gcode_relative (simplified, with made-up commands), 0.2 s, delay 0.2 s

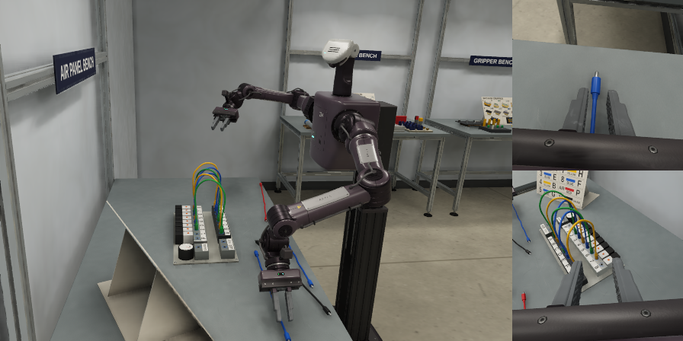R 498 -307 346, 44 76 -47, 87 -50 0, 33. L 403 653 45, -1 73 -68, 100 1 0, 21. Base. Camera 678 1581 742, -18 -94 -30, -98 17 5

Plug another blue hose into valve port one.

T2 G91 G1 X0.0 Y7.5 Z-7.0
